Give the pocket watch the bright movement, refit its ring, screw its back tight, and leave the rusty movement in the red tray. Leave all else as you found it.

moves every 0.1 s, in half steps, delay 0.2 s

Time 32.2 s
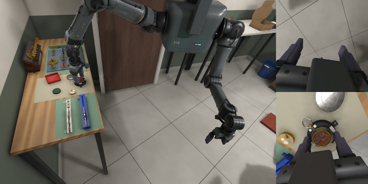C545 R414670448500600500519500598055e458539435 L634700354500600500400500503094e645655443

R500500500500500500490
R500500500500500500490
R500500500500500500490
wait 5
R500494500
R500488500
R499482498
R500482500
R500488500
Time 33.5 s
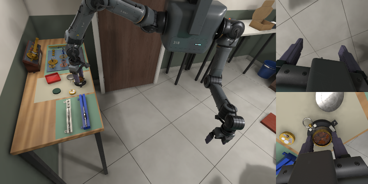C545 R414669448500600500519500598049e458538435 L634700354500600500400500503094e645655443

hold
R500500500
hold
R497498499
R481488495500502500500
R459480489500504500500
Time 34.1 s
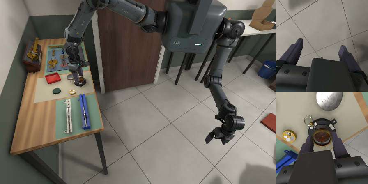C545 R414667448500600500519500598049e459537435 L634700354500600500400500503094e645655443

R431484481500506500500
R413496477500508500500
R408510477500510500500
R415522479501508502500
R446544485499506503500
